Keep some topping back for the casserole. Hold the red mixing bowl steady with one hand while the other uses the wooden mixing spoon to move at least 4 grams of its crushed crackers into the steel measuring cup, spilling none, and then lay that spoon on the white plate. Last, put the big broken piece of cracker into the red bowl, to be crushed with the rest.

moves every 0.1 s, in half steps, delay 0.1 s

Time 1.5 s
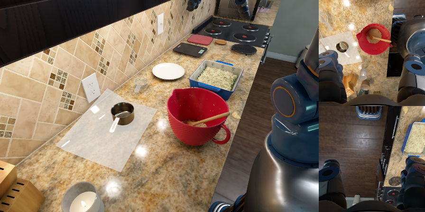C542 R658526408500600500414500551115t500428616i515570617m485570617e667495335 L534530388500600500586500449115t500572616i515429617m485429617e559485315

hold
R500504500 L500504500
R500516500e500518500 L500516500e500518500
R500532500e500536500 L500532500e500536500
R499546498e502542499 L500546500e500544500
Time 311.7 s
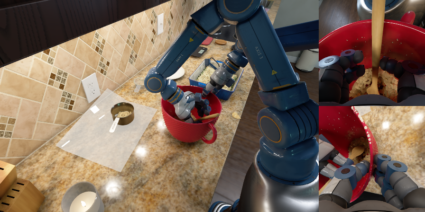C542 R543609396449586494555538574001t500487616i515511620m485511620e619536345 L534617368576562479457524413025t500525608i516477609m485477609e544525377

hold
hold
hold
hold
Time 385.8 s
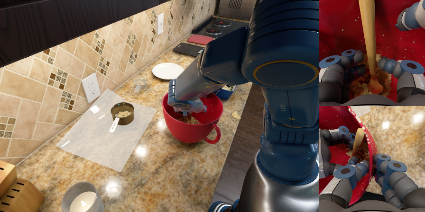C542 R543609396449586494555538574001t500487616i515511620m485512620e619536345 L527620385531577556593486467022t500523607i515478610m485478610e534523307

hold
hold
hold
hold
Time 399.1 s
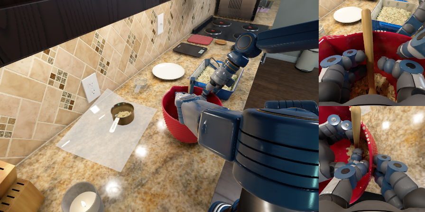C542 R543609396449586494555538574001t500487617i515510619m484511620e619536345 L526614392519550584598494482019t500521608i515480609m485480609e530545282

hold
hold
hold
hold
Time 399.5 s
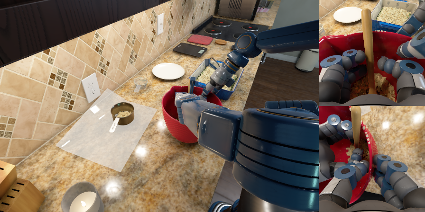C542 R543609396449586494555538574001t500487617i515510619m484511620e619536345 L526614392519550584598494482019t500521608i515480609m485480609e530545282

hold
hold
hold
hold
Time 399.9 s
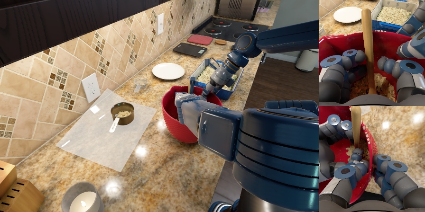C542 R543609396449586494555538574001t500487617i515510619m484511620e619536345 L526614392519550584598494482019t500521608i515480609m485480609e530545282

Rt500505497i501498499m500496498
hold
hold
hold
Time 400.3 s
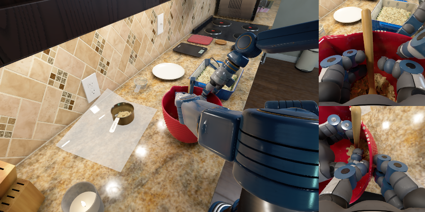C542 R543609396449586494555538574001t500487616i515510619m485511620e619536345 L526614392519550584598494482019t500521608i515480609m485480609e530545282

hold
hold
hold
hold
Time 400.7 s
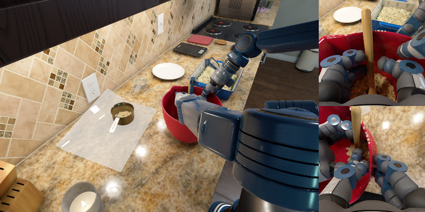C542 R543609396449586494555538574001t500487616i515511619m485511620e619536345 L526614392519550584598494482019t500521608i515480609m485480609e530545282

hold
hold
hold
hold
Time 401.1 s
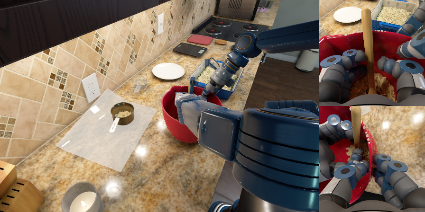C542 R543609396449586494555538574001t500487616i515511619m485511620e619536345 L526614392519550584598494482019t500521608i515480609m485480609e530545282

hold
hold
hold
hold
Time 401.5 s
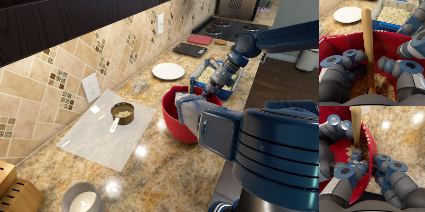C542 R543609396449586494555538574001t500487616i515511619m485511620e619536345 L526614392519550584598494482019t500521608i515480609m485480609e530545282

hold
hold
hold
hold
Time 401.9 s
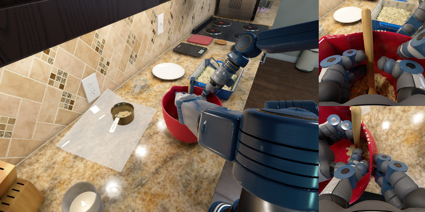C542 R543609396449586494555538574001t500487616i515511619m485511620e619536345 L526614392519550584598494482019t500521608i515480609m485480609e530545282

hold
hold
hold
hold
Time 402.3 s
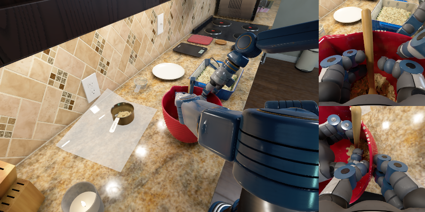C542 R543609396449586494555538574001t500487616i515511619m485511620e619536345 L526614392519550584598494482019t500521608i515480609m485480609e530545282

hold
hold
hold
hold
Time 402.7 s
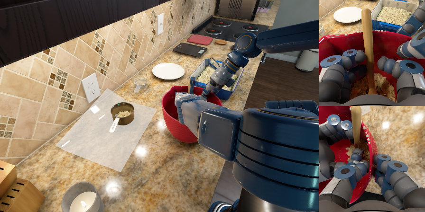C542 R543609396449586494555538574001t500487616i515511619m485511620e619536345 L526614392519550584598494482019t500521608i515480609m485480609e530545282

hold
hold
hold
hold
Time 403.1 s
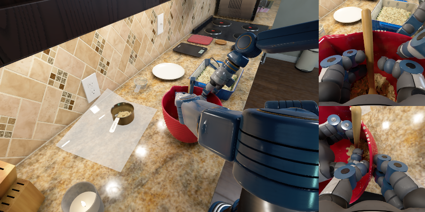C542 R543609396449586494555538574001t500487616i515511619m485511620e619536345 L526614392519550584598494482019t500521608i515480609m485480609e530545282

hold
hold
hold
hold
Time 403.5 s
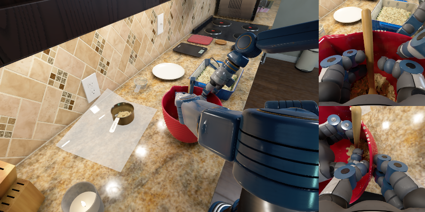C542 R543609396449586494555538574001t500487616i515511619m485511620e619536345 L526614392519550584598494482019t500521608i515480609m485480609e530545282

hold
Ri500499500m501495498
hold
hold
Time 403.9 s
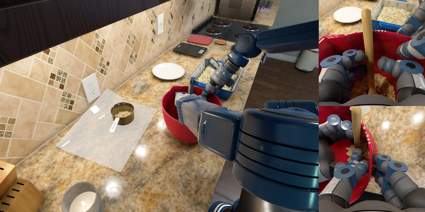C542 R543609396449586494555538574001t500487616i515511619m485511620e619536345 L526614392519550584598494482019t500521608i515480609m485480609e530545282

hold
hold
hold
hold
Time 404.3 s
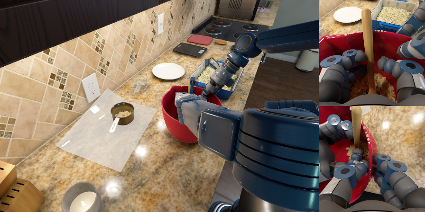C542 R543609396449586494555538574001t500487616i515511620m485511620e619536345 L526614392519550584598494482019t500521608i515480609m485480609e530545282

hold
hold
hold
hold
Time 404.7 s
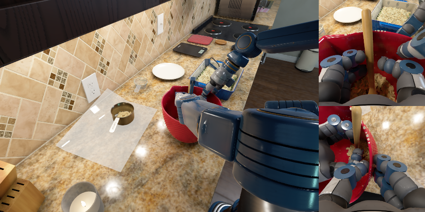C542 R543609396449586494555538574001t500487616i515511620m485510620e619536345 L526614392519550584598494482019t500521608i515480609m485480609e530545282

hold
hold
hold
hold
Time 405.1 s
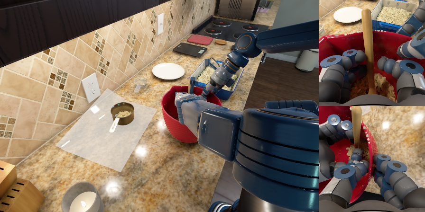C542 R543609396449586494555538574001t500486616i515511620m485510620e619536345 L526614392519550584598494482019t500521608i515480609m485480609e530545282

hold
hold
L495486481503500500500t500502500i500498500m500498500
L491470466504500499500
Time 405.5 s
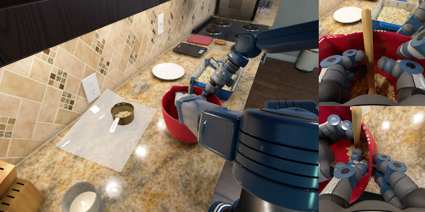C542 R543609396449586494555538574001t500486616i515511620m485510620e619536345 L526614392519550584598494482019t500521608i515480609m485480609e530545282

L488460471499508496500
L486456488491518492500
L485460507483524491500
L489462519479528489500
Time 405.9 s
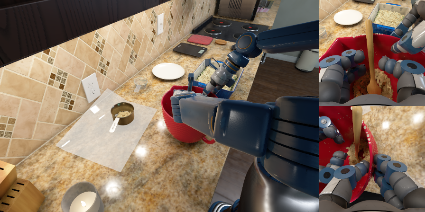C542 R544609396449586494555538574001t500487616i515511620m485510620e619536345 L524606387526551582597491476022t500523608i515479609m485478609e537537282

L492462522479530489500
L490462520479530489500
L490462520479530489500
L492462522481530489500
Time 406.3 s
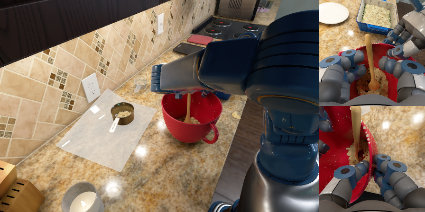C542 R543609396449586494555538574001t500486616i515511620m485510620e619536345 L521598391547560565588477458023t500523608i515478609m485478610e534526300

L492466522483532488500
L493470521486532488500
L496482518495532486500
L499494516503532485500
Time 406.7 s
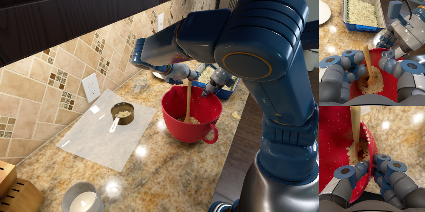C542 R543609396449586494555538574001t500486616i515511620m485510620e619536345 L519590395565563543573464443023t500523608i515478609m485478610e528524316

L501506514512532483500
Rt500506497i500498499m500496498 L501512512516530482500
L503516510516528482500
L504516512518528484500
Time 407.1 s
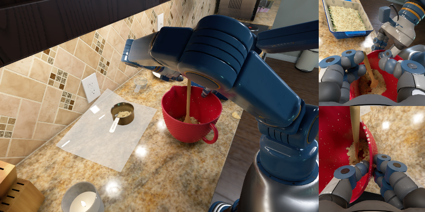C542 R543609396449586494555538574001t500487616i515511620m485510620e619536345 L519591399581551529552460424023t500523608i515478609m485478610e515536322

L504514512519528482500
L504514512519528482500
L504516512518528484500
L504516512518528484500
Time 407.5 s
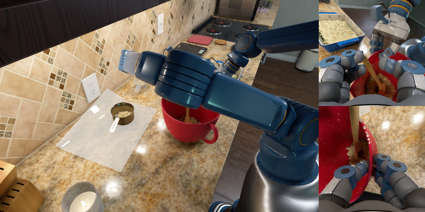C542 R543609396449586494555538574001t500487617i515511620m485511620e619536345 L520594401592536516529467410023t500523608i515478609m485478610e505551327

L506514511518526484500
L505514509516524485500
L503510508513520487500
L502506506508514491500
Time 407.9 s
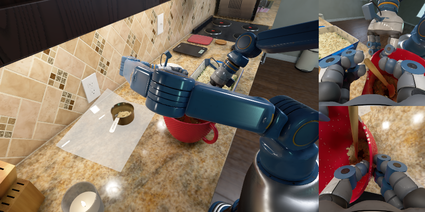C542 R543609396449586494555538574001t500487617i515511620m485511620e619536345 L521598404597523501507477403023t500523608i515478609m485478610e500564336

L501504502
L500500500502502499500
hold
hold
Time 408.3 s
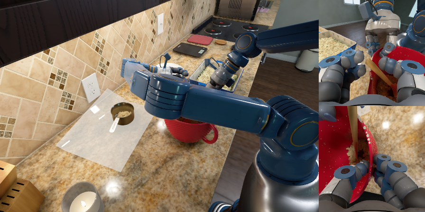C542 R543609396449586494555538574001t500487617i515511620m485511620e619536345 L521599404598519495499481402023t500523608i515478609m485478610e499568339

hold
hold
hold
hold
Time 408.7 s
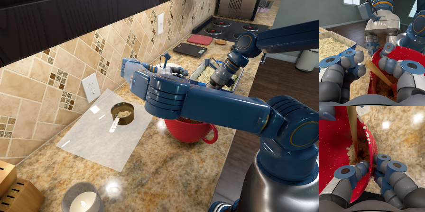C542 R543609396449586494555538574001t500487617i515511620m485511620e619536345 L521599404598519495499481402023t500523608i515478609m485478610e499568339

hold
hold
hold
hold
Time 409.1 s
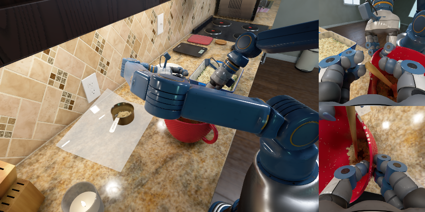C542 R543609396449586494555538574001t500487617i515511620m485511620e619536345 L521599404598519495499481402023t500523608i515478609m485478610e499568339

hold
hold
hold
hold
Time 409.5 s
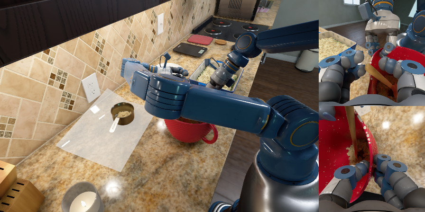C542 R543609396449586494555538574001t500487617i515511620m485511620e619536345 L521599404598519495499481402023t500523608i515478609m485478610e499568339

hold
hold
hold
hold
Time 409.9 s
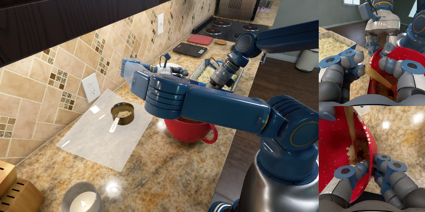C542 R543609396449586494555538574001t500487617i515511620m485511620e619536345 L521599404598519495499481402023t500523608i515478609m485478610e499568339

hold
hold
hold
hold
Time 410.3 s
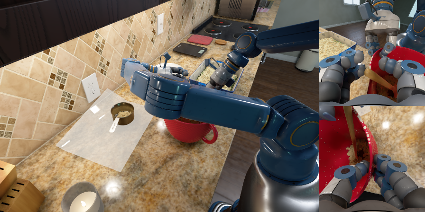C542 R543609396449586494555538574001t500487617i515511620m485511620e619536345 L521599404598519495499481402023t500523608i515478609m485478610e499568339

hold
hold
hold
hold
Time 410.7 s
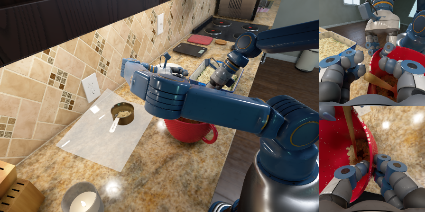C542 R543609396449586494555538574001t500487617i515511620m485511620e619536345 L521599404598519495499481402023t500523608i515478609m485478610e499568339

hold
hold
hold
hold
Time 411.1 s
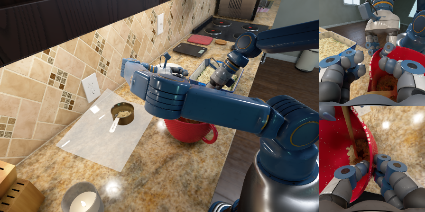C542 R543609396449586494555538574001t500487617i515511620m485511620e619536345 L521599404598519495499481402023t500523608i515478609m485478610e499568339

hold
hold
hold
hold
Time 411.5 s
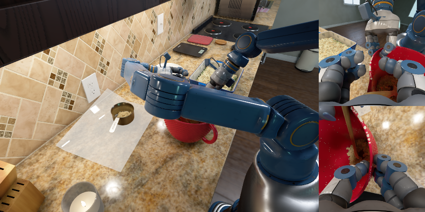C542 R543609396449586494555538574001t500487617i515511620m485511620e619536345 L521599404598519495499481402023t500523608i515478609m485478610e499568339

hold
hold
hold
hold
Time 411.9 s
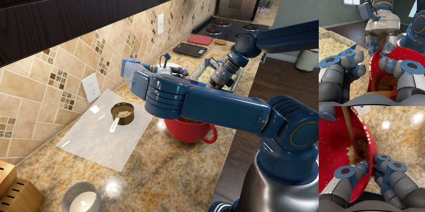C542 R543609396449586494555538574001t500487617i515511620m485511620e619536345 L521599404598519495499481402023t500523608i515478609m485478610e499568339

hold
hold
hold
hold
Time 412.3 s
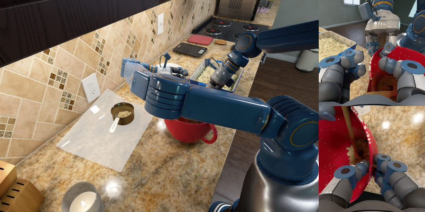C542 R543609396449586494555538574001t500487617i515511620m485511620e619536345 L521599404598519495499481402023t500523608i515478609m485478610e499568339

hold
hold
hold
hold
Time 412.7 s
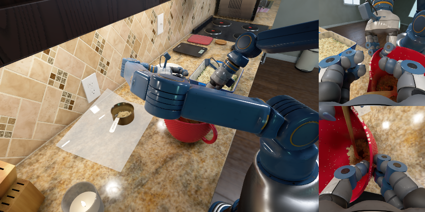C542 R543609396449586494555538574001t500487617i515511620m485511620e619536345 L521599404598519495499481402023t500523608i515478609m485478610e499568339

hold
hold
hold
hold
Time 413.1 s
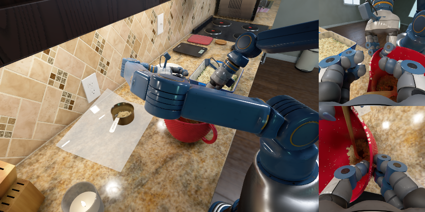C542 R543609396449586494555538574001t500487617i515511620m485511620e619536345 L521599404598519495499481402023t500523608i515478609m485478610e499568339

hold
hold
hold
hold
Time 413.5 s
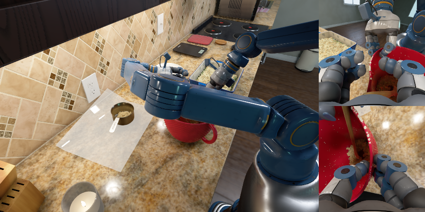C542 R543609396449586494555538574001t500487617i515511620m485511620e619536345 L521599404598519495499481402023t500523608i515478609m485478610e499568339

hold
hold
hold
hold
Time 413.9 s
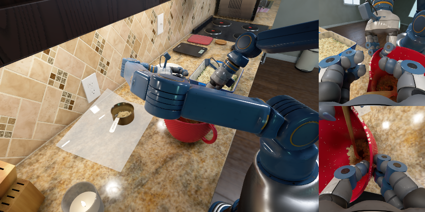C542 R543609396449586494555538574001t500487617i515511620m485511620e619536345 L521599404598519495499481402023t500523608i515478609m485478610e499568339

Ri501498499m499497498
hold
hold
hold
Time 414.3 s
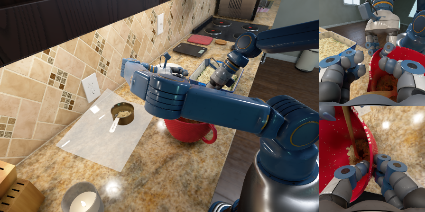C542 R543609396449586494555538574001t500487616i515511620m484511620e619536345 L521599404598519495499481402023t500523608i515478609m485478610e499568339

hold
hold
hold
hold
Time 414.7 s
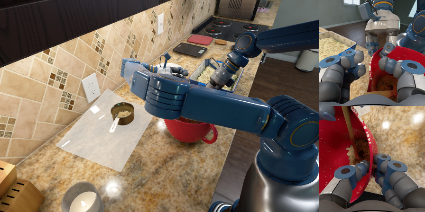C542 R543609396449586494555538574001t500487616i515511620m484511620e619536345 L521599404598519495499481402023t500523608i515478609m485478610e499568339

hold
hold
hold
hold
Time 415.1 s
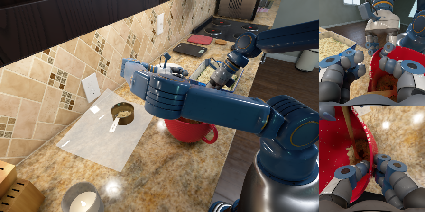C542 R543609396449586494555538574001t500487616i515511620m484511620e619536345 L521599404598519495499481402023t500523608i515478609m485478610e499568339

hold
hold
hold
Rm501496498
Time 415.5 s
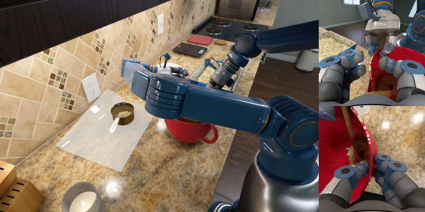C542 R543609396449586494555538574001t500487616i515511620m484511620e619536345 L521599404598519495499481402023t500523608i515478609m485478610e499568339

hold
hold
hold
hold
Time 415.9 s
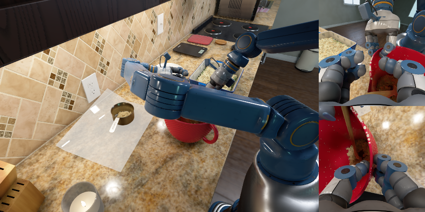C542 R543609396449586494555538574001t500487616i515511620m485511620e619536345 L521599404598519495499481402023t500523608i515478609m485478610e499568339

hold
hold
hold
hold
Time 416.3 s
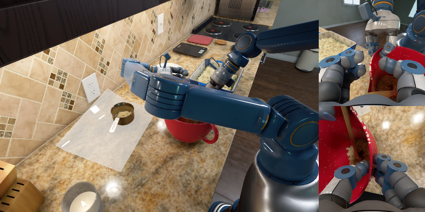C542 R543609396449586494555538574001t500487616i515511620m485511620e619536345 L521599404598519495499481402023t500523608i515478609m485478610e499568339

hold
L496502501499494498500
L488504501496486498500
L481506502495478496500
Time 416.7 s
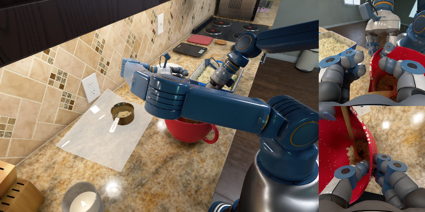C542 R543609396449586494555538574001t500487616i515511620m485511620e619536345 L521599404598519497501480402023t500523608i515478609m485478610e499569338

L478508504495472496500
L475510504494470495500
L474510502494470495500
L477508503494470495500
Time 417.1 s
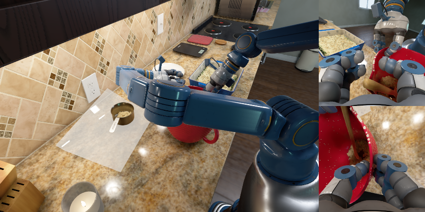C542 R543609396449586494555538574001t500487616i515511620m485511620e619536345 L516600405598516515519476405023t500523608i515478609m485478610e499569332

L478506502495472496500
L483504501498478497500
L490504500498486497500
L496502501
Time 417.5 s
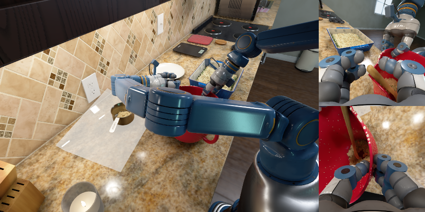C542 R543609396449586494555538574001t500487616i515511620m485511620e619536345 L511602405593514534537472411023t500523608i515478609m485478610e499569325

hold
hold
hold
Rt500506496i500498499m500497499
